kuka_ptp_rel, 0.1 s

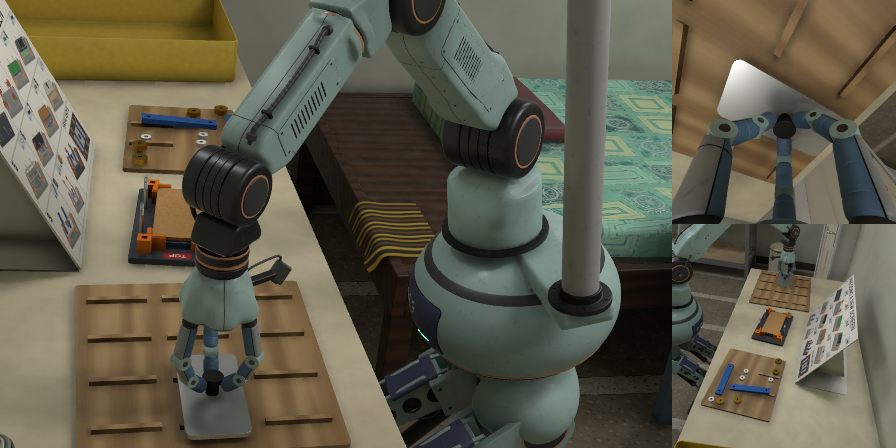R joints -40 32 83 -9 56 -45, 423 358 46, 1 0 -100, 2 100 0, 21, tips 0 -18 146, 16 9 146, -16 9 146. Torso joints 152. Base. Camera 607 1414 837, -25 -85 -47, -97 23 11

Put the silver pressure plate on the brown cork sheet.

PTP_REL {A1 0.24, A2 -1.26, A3 0.34, A4 0.13, A5 0.89, A6 -0.43}
GRIP(5.3)
